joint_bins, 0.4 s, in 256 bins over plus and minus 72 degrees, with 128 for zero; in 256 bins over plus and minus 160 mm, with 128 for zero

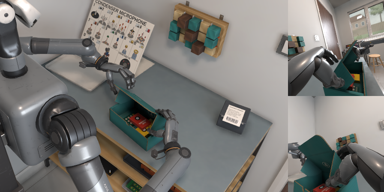R joints -12 39 0 105 140 -47 -56, 482 -184 134, 21 92 -33, 73 8 68, 64, tips 17 -1 124, 26 79 125, 6 79 125, -15 78 121. L joints 30 57 -41 107 129 -38 -45, 504 30 153, -15 -69 -71, -49 68 -55, 57, tips 17 -9 124, 27 -81 125, 6 -85 124, -16 -85 121. Torso joints 682. Camera -245 -700 1059, 58 47 -67, 67 -73 7

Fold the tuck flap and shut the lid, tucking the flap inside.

128 128 128 128 128 128 128 129 128 128 128 128 128 128 128 128 128 128 128 128 157 148 96 149 92 155 173 158 128 128 128 128 126 128 128 128 128 128 128 128 128
